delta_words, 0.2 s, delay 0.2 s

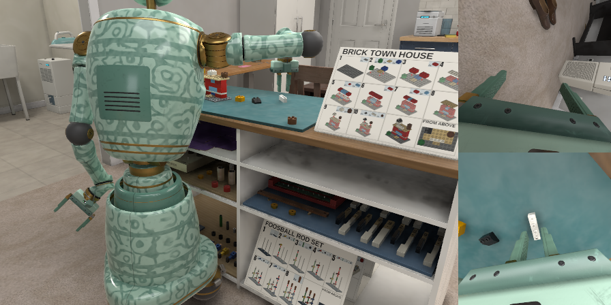R 235 301 1560, 0 100 -1, 98 0 18, 27. L -680 786 1292, -71 64 -28, -69 -72 11, 110. Base. Camera 1148, 0 36 93, 100 1 0

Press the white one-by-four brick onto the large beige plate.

R left 1 down 1 away 1 L right 0 B500500500
